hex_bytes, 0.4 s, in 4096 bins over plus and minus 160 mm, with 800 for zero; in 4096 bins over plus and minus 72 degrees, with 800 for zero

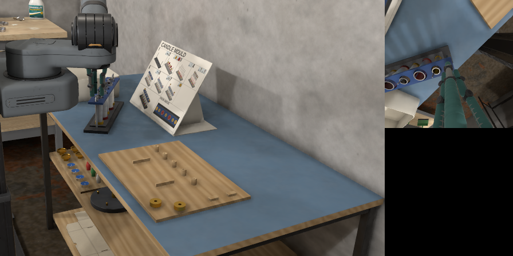R -317 537 1682, 0 100 0, 39 0 -92, 24. Base. Camera 693, 2 37 93, 100 -5 0

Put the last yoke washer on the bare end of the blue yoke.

7FE7FF86C7FF7FB817CFC800800800
